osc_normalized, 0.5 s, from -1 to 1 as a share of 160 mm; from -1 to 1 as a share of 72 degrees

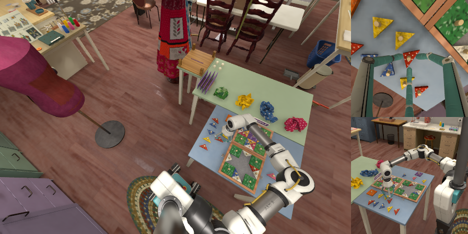R 561 -6 45, 0 -1 -100, -92 -38 0, 38, tips 0 -26 200, 22 13 200, -22 12 199. Base. Camera 90 39 1034, 33 31 -89, 68 -73 -1

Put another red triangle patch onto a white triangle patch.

[0.003, 0.001, -0.054, 0.003, -0.002, 0.002, 0.62, 0.000, 0.025, 0.000, -0.018, -0.013, 0.000, 0.014, -0.006, 0.006, 0.000, 0.000, 0.000]
